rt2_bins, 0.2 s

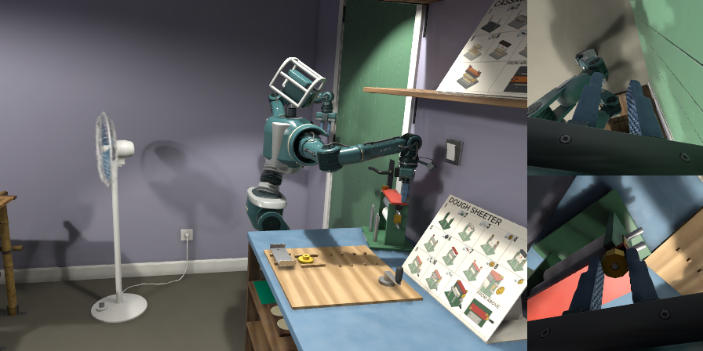R 324 -566 207, 1 0 -100, -58 -82 0, 25. L 329 358 319, -1 0 -100, 86 -52 -1, 27. Base. Camera -511 -1954 630, 20 95 -23, 98 -20 4

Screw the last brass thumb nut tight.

0 128 128 128 128 128 48 227 128 128 128 128 128 128 194 128 128 128
